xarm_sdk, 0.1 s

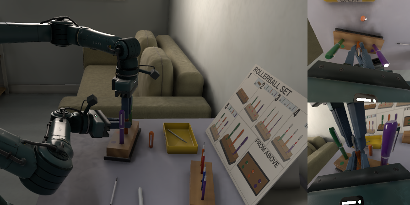R 526 98 81, 96 18 -19, 19 -98 2, 13. L 528 97 120, 0 1 -100, -43 -90 0, 23. Base. Camera 353 -808 548, 26 88 -39, 96 -26 5
right.set_servo_cartesian([526.2, 97.7, 80.7, 174.8, -78.8, 16.0])
right.set_gripper_position(99)
left.set_servo_cartesian([528.0, 97.3, 120.4, -179.8, 0.2, -25.5])
left.set_gripper_position(177)
base.move(0.0, 0.0, 0.0)

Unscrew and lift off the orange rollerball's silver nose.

right.set_servo_cartesian([526.1, 97.5, 80.6, 174.1, -78.8, 16.6])
right.set_gripper_position(0)
left.set_servo_cartesian([528.0, 97.3, 120.4, -179.8, 0.3, -25.4])
left.set_gripper_position(0)
base.move(-0.1, 0.0, 0.0)
